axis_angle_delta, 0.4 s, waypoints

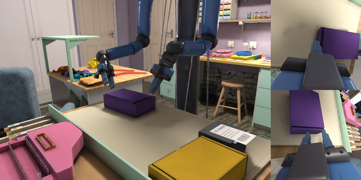R 528 -161 115, 46 68 -58, 81 -6 58, 42. L 538 129 128, 54 -20 -82, -16 -98 13, 0. Base. Camera 1333 670 423, -75 -60 -29, -62 78 -3

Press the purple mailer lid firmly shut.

right position: 0.0 0.0 -3.6
left position: -0.1 0.0 -3.7
base: 0.0 0.0 0.0
